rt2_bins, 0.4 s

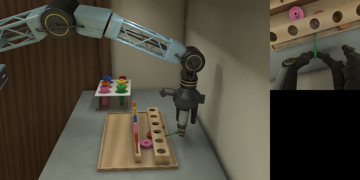R 891 -319 63, -6 6 -100, 50 87 2, 7, tips 0 -16 175, 30 95 176, 0 14 178, -30 95 176. Camera 508 -1234 570, 20 92 -33, 98 -22 -2

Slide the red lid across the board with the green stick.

0 124 136 126 130 133 125 255 128 128 128 128 128 128 128 128 128 128 128 128
